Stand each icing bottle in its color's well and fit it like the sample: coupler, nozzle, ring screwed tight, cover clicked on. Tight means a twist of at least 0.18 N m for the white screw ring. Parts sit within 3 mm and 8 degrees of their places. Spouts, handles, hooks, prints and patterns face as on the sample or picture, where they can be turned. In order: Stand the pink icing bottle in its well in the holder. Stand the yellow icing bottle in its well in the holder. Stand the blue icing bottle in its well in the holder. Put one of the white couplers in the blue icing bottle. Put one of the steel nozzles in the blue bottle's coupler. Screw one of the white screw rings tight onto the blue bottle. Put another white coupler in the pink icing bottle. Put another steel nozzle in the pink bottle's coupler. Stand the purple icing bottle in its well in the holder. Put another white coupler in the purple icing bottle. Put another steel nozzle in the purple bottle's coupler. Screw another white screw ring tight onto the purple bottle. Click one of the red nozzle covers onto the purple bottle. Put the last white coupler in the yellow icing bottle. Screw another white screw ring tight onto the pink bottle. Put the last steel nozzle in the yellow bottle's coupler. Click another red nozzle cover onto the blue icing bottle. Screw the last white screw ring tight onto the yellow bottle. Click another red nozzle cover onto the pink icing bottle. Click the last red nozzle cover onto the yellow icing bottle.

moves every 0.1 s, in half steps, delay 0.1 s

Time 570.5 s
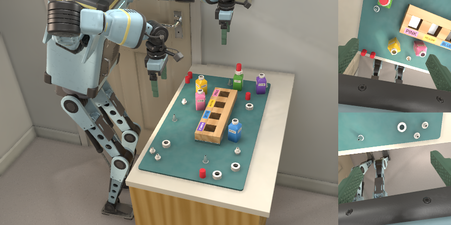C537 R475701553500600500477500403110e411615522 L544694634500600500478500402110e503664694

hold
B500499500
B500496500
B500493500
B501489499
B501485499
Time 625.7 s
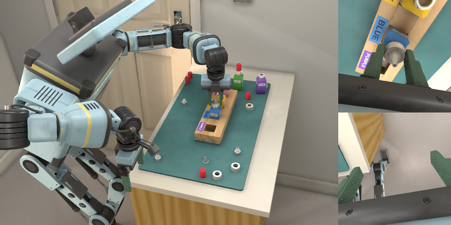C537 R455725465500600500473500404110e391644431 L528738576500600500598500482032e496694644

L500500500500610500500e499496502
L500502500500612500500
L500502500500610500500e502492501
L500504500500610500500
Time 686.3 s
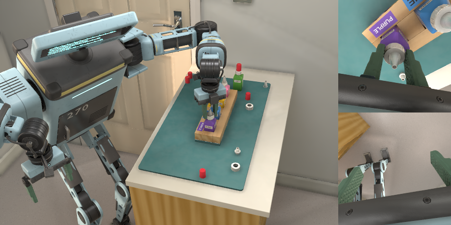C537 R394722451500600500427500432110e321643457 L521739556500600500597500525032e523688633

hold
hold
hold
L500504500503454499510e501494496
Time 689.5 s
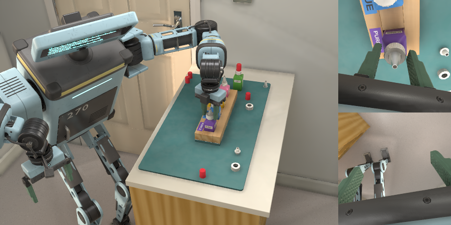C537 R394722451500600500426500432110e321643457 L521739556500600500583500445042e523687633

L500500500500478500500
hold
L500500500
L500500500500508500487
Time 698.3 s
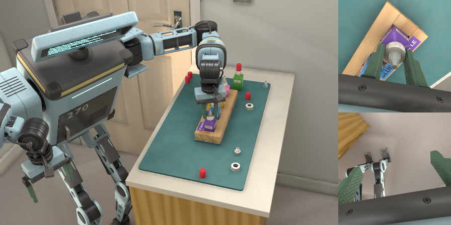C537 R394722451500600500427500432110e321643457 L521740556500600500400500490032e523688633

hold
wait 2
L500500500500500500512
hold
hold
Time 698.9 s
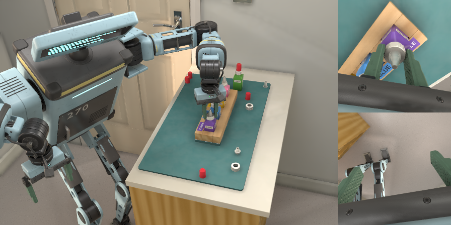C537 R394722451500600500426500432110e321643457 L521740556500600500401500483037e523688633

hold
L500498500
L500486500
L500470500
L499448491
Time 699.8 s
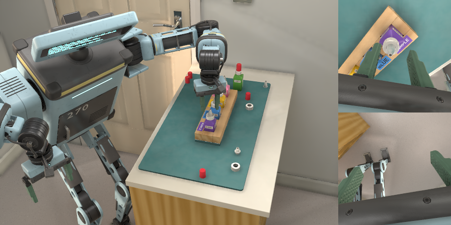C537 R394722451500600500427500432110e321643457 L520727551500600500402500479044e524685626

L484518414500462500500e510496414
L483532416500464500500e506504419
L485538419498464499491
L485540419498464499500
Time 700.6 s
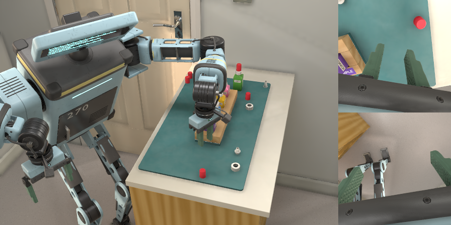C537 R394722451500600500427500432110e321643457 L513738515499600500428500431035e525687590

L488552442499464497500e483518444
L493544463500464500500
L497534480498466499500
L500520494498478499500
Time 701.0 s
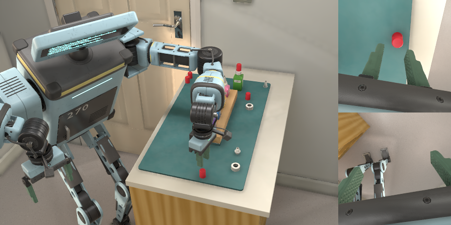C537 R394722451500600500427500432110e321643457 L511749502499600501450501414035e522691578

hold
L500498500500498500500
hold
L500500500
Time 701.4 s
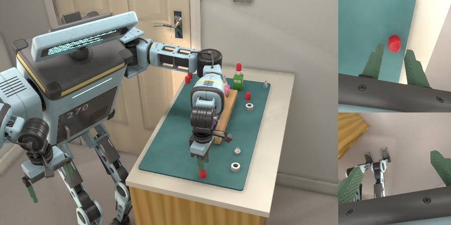C537 R394722451500600500427500432110e321643457 L511752501500600500459500409035e522692577

L500502500
L499516502
L497530503
L497542501
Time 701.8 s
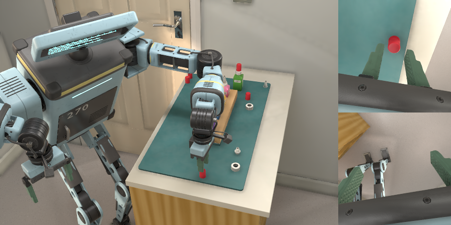C537 R394722451500600500426500432110e321643457 L511754501500600500459500409035e522693577

L500546500
L500536500
L500520500
L500506500498500499500
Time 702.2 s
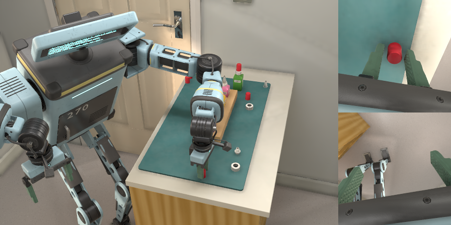C537 R394722451500600500426500432110e321643457 L511762502500600500459500409035e521698577

hold
L500500500
L500500500500500500485
hold
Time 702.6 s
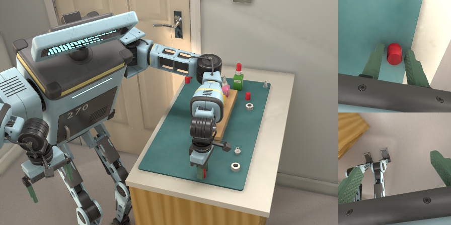C537 R394722451500600500426500432110e321643457 L510763502500600500459500409033e521698577

hold
hold
L500498500
L500484500
L501464503500498500500e504476501
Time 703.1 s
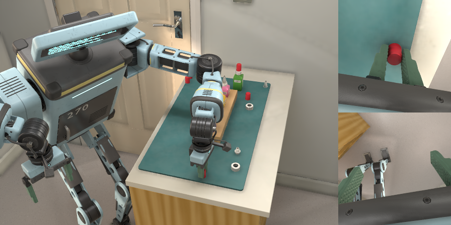C537 R394722451500600500426500432110e321643457 L510762502500600500459500409022e521698577

L502440511500496500500e508464514
L505422526500496500500e511460526
L510416545500496500500e516460547
L514422563e517464560
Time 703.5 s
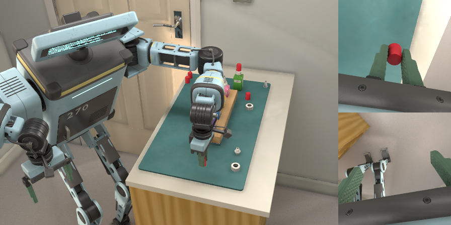C537 R394722451500600500426500432110e321643457 L511748506500600500461500408022e523691580

L515430577502496501500e515468570
L517440584502496501500
L518448591500496500500
R500500500 L519454593
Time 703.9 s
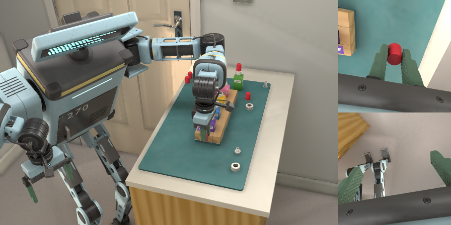C537 R394722451500600500426500432110e321643457 L515733523500600500463500407022e526685596

L519458593502498501500
L521460594502496501500
L518464591
L517468584502496501500
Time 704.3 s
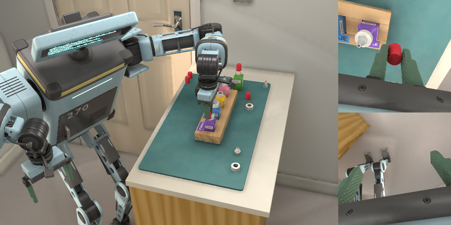C537 R394722451500600500426500432110e321643457 L519724543500600500466500406022e526683616

L513482565
L508496544500496500500e489500545
L505502521e494498526
Le499498508
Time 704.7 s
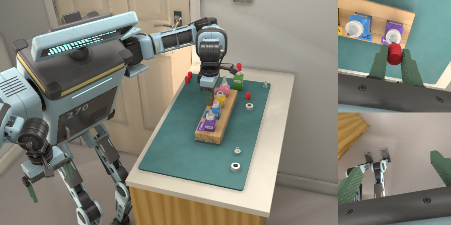C537 R394722451500600500427500432110e321643457 L521721556500600500468500405022e523683630

hold
L500500500
L500502500502500501494
L497512501
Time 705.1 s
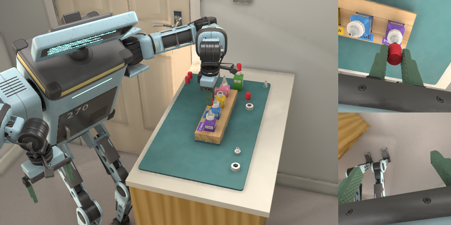C537 R394722451500600500427500432110e321643457 L521721556500600500468500405022e523682631

L494524500500500500494
L496536500
L498542499
L500538500
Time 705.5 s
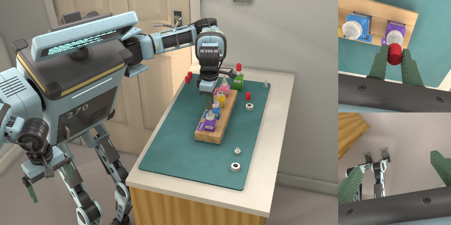C537 R394722451500600500427500432110e321643457 L520727556500600500468500405022e523684631

L500528500
L500520500
L500518500
L500516500
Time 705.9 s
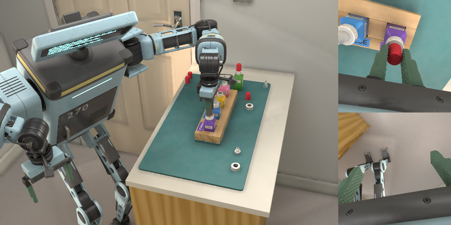C537 R394722451500600500427500432110e321643457 L520733556500600500468500405022e523686632

L497520501
L497526501
L497530501
L497532501
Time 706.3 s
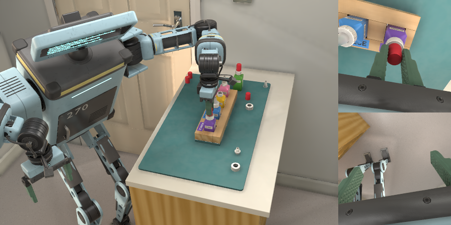C537 R394722451500600500427500432110e321643457 L521733556501600499469500405022e523686632

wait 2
L497518501
L497506501501500503511
L497502501
hold
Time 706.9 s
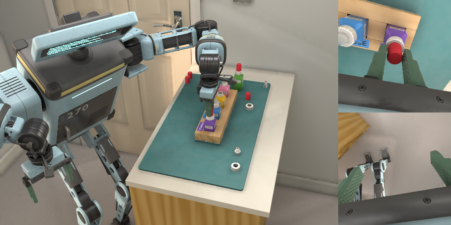C537 R394722451500600500426500432110e321643457 L521734556500600500469500405032e523687632

hold
L498496499
L500482500
L503462499e501480496
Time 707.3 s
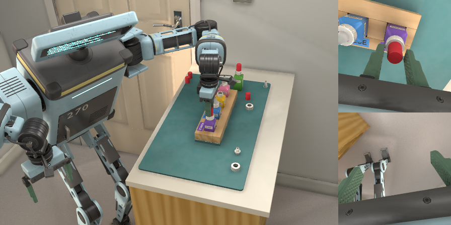C537 R394722451500600500426500432110e321643457 L520733556500600500469500405033e523687632

L510440491
L520432478
L540468458
L557518443
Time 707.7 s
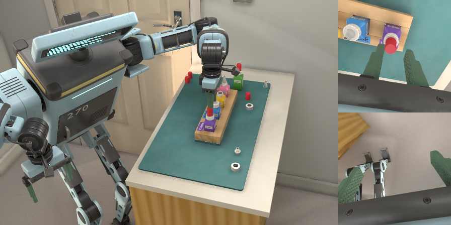C537 R394722451500600500426500432110e321643457 L524721553500600500469500405033e524682629

L560554440
L557570443500500500495
L552576445
L550580449e505522448
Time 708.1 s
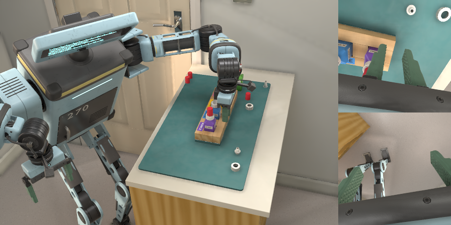C537 R394722451500600500426500432110e321643457 L536732540499600500469500405028e526685617

L543580455e503522454
L535576464e501526460
L523562479e500524472
L513544488
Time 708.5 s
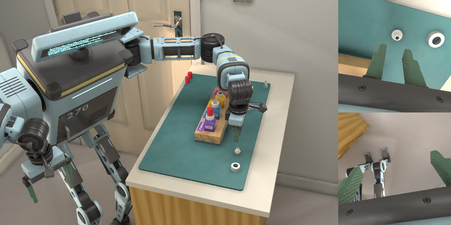C537 R394722451500600500427500432110e321643457 L545748531499600500469500405028e527690606

L505526498
L501506498
hold
hold
L500516500
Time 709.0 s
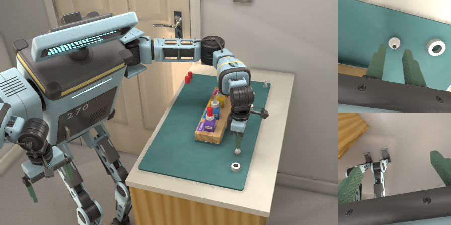C537 R394722451500600500427500432110e321643457 L546753530500600500469500405028e527692604

L499534502
L497540501
L500534500
L500524500
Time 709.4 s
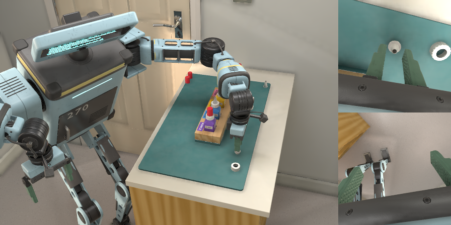C537 R394722451500600500427500432110e321643457 L546758530500600500469500405028e527695604

L500514500
L500508500
hold
hold
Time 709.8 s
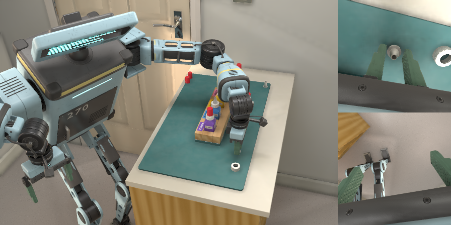C537 R394722451500600500426500432110e321643457 L546762530500600500469500405028e527697604

L500500500500502500484
hold
L500500500500500500500
hold
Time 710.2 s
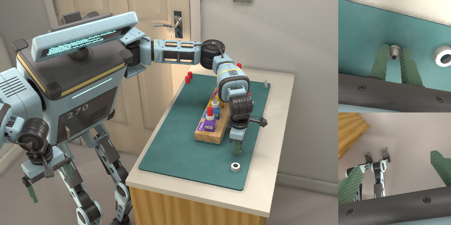C537 R394722451500600500426500432110e321643457 L546762530500600500468500405014e527697604

L500496500
L500482500500496500500
L499462502500494500500
L499438508500492500500
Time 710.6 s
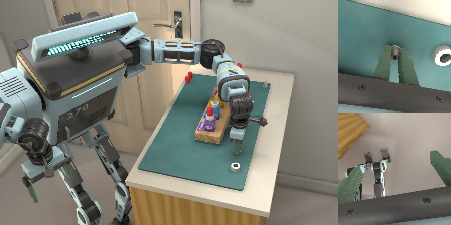C537 R394722451500600500427500432110e321643457 L546761530500600500469500405013e527696604

L497422518500492500500e502464522
L493420540500492500500e500462543
L489426562502492501500
L488438579502492501500
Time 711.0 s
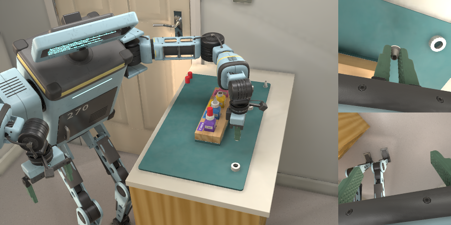C537 R394722451500600500426500432110e321643457 L545745535500600500475500403013e527689610

L487452589500492500500
L484464595500494500500
L483472599502494501500
L484476597501492503500
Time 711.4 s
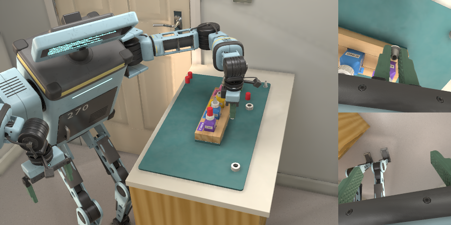C537 R394722451500600500427500432110e321643457 L542734554501600500480500402013e524687628

L483478599499492502500
L483478599500492500500
L483480599502492501500
L485484593502492501500
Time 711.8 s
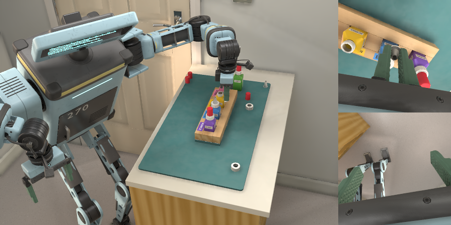C537 R394722451500600500427500432110e321643457 L538729575500600500486500401013e516687648

L486488585502492501500
L490496563500492500500
L493504540500494500500
L496506520
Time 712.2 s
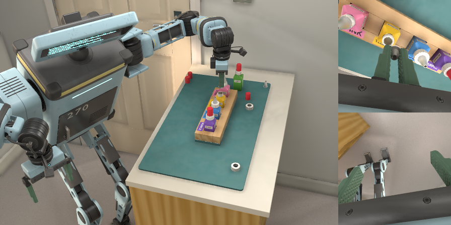C537 R394722451500600500426500432110e321643457 L535726593500600500492500400013e506688662

hold
hold
hold
L501514498
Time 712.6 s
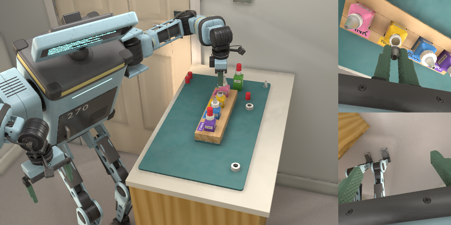C537 R394722451500600500426500432110e321643457 L534727595500600500493500400013e504688664

L501530496
L501534498
L502530501
L500524500
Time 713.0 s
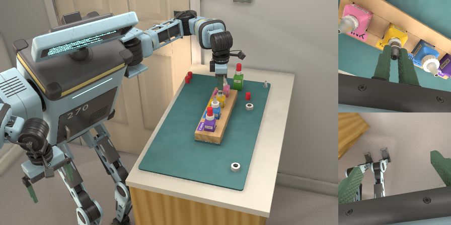C537 R394722451500600500427500432110e321643457 L535733595500600500493500400013e504688664

L500520500
L500514500
L500510500
hold
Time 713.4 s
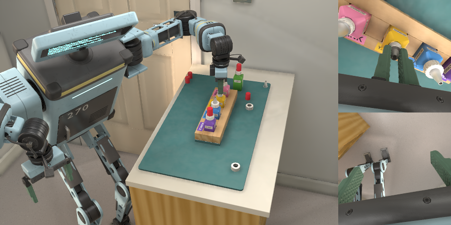C537 R394722451500600500427500432110e321643457 L535737595500600500493500400013e503688664

hold
L500500500499500502513
hold
hold
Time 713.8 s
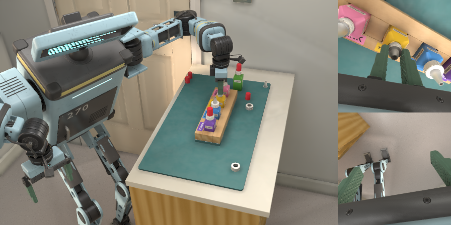C537 R394722451500600500427500432110e321643457 L535737595500600500493500400026e503688665

hold
L500498500
L504482501
L514466503
L542466508
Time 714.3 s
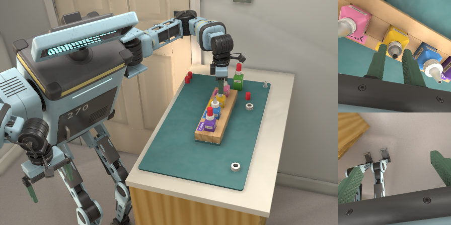C537 R394722451500600500427500432110e321643457 L535734595500600500493500400026e503688664

L570476512
L588502517
L593530519
L590552518501498498500
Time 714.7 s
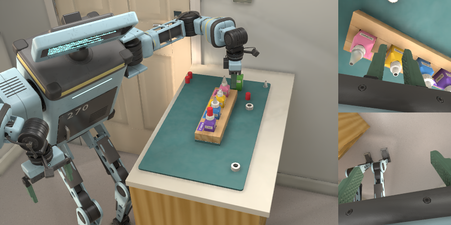C537 R394722451500600500427500432110e321643457 L551732598499600500493500400026e507688661

L581568517501498498518
L561578513501500498500
L540580507
L520566504
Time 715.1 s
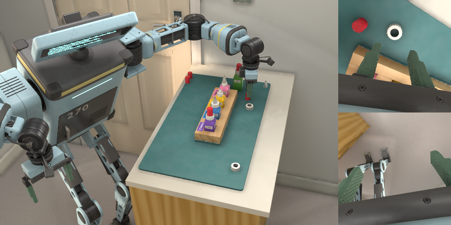C537 R394722451500600500427500432110e321643457 L566747602499600500494500400044e511689655

L507548503
L502524501
L500508500
hold
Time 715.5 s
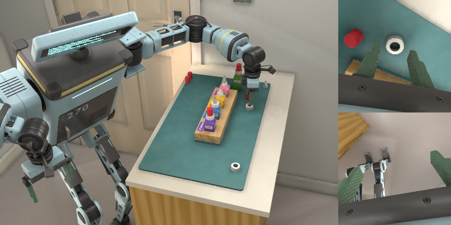C537 R394722451500600500426500432110e321643457 L568755602500600500494500400044e512691653

hold
L498516499
L498532499
L500536500
L500532500
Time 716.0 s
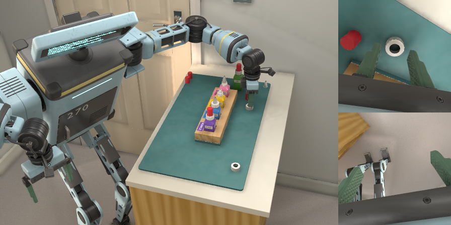C537 R394722451500600500426500432110e321643457 L568759602500600500494500400044e512691653

L500524500
L500514500
L500506500
hold
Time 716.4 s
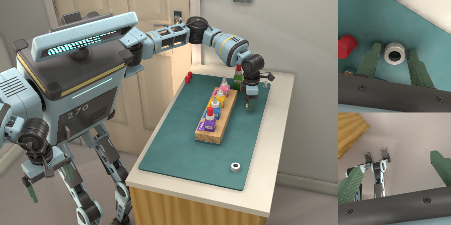C537 R394722451500600500427500432110e321643457 L568764602500600500494500400044e513692652

hold
L500500500500500500484
hold
hold
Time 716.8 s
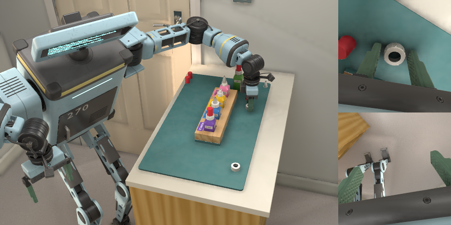C537 R394722451500600500427500432110e321643457 L568764602500600500494500400037e513692652

hold
L500496500500498500500
L500482500500486500495
L500464500500474500500
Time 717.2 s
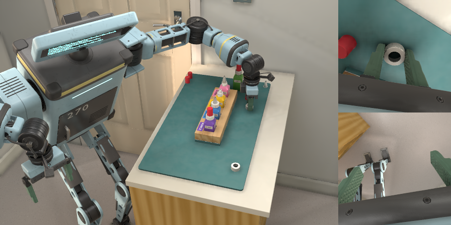C537 R394722451500600500427500432110e321643457 L568764602500600500496500400032e513692653

L500440500500468500500
L500420500500466500500
L495408502500468500500
L484404507500468500500
